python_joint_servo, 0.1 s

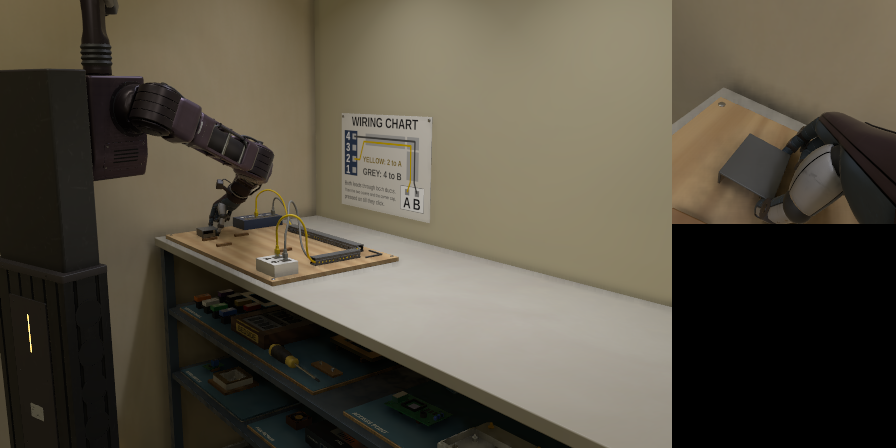R joints 64 10 -85 59 102 -49 -26, 504 108 882, -31 14 -94, 40 92 0, 32, tips 13 7 104, 13 67 105, 5 36 61, -8 34 54, -18 33 49. Torso joints 737. Base. Camera -911 -1291 1287, 81 55 -20, 56 -83 0
arm.servo_j([1.112, 0.174, -1.479, 1.030, 1.775, -0.852, -0.448])
arm.gripper.move(0.032)
arm.move_thumb(0.013, 0.007, 0.104)
arm.move_index(0.013, 0.067, 0.105)
arm.move_middle(0.005, 0.036, 0.061)
arm.move_ring(-0.008, 0.034, 0.054)
arm.move_little(-0.018, 0.033, 0.049)
torso.move(0.737)
base.move(0.000, 0.000, 0.000)

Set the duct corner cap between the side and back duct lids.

arm.servo_j([1.113, 0.176, -1.479, 1.033, 1.775, -0.852, -0.446])
arm.gripper.move(0.017)
arm.move_thumb(0.014, 0.024, 0.102)
arm.move_index(0.015, 0.051, 0.102)
arm.move_middle(0.005, 0.036, 0.057)
arm.move_ring(-0.008, 0.034, 0.052)
arm.move_little(-0.017, 0.034, 0.047)
